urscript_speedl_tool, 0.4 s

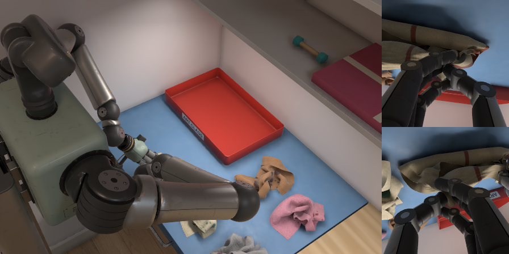R -72 1251 919, 24 82 52, -63 -28 73, 0, tips 0 -5 143, 23 -5 143, 0 11 149, -23 -7 143. L -143 1267 1034, 47 85 26, -58 7 81, 0, tips 0 6 144, 23 5 143, 0 -10 149, -23 7 143. Base. Camera 1349, 0 73 69, 100 -1 0

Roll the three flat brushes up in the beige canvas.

speedl(in_tool([0.004, 0.051, 0.013, 0.00, 0.00, 0.00]), a=5) # right
rq_move(255) # right
set_thumb([0.000, 0.000, 0.000]) # right
set_index([0.000, 0.000, 0.000]) # right
set_middle([0.000, 0.000, 0.000]) # right
set_ring([0.000, 0.000, 0.000]) # right
speedl(in_tool([0.001, 0.052, -0.003, 0.00, 0.00, 0.00]), a=5) # left
rq_move(255) # left
set_thumb([0.000, 0.000, 0.000]) # left
set_index([0.000, 0.000, 0.000]) # left
set_middle([0.000, 0.000, 0.000]) # left
set_ring([0.000, 0.000, 0.000]) # left
set_base([0.001, -0.045, 0.003])
